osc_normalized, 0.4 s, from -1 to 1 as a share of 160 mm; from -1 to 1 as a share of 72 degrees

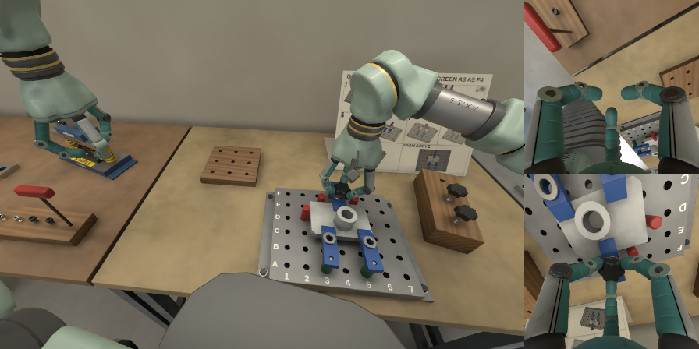R 481 -70 108, 0 0 -100, 62 78 0, 30, tips 0 -23 146, 20 11 146, -21 11 146. L 342 427 214, 0 0 -100, 98 19 0, 30, tips 0 23 133, 20 -12 132, -20 -12 132. Base. Head 15 43. Camera 105 23 469, 70 19 -69, 26 -97 0

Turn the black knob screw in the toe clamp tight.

[-0.006, -0.001, 0.001, -0.002, 0.001, 0.172, 0.50, 0.000, -0.125, 0.050, 0.147, 0.077, 0.071, -0.140, 0.082, 0.071, 0.000, 0.000, 0.000, 0.000, 0.000, 0.000, 0.58, 0.000, 0.000, 0.000, 0.000, 0.000, 0.000, 0.000, 0.000, 0.000, 0.000, 0.000, 0.000, 0.000, 0.000]
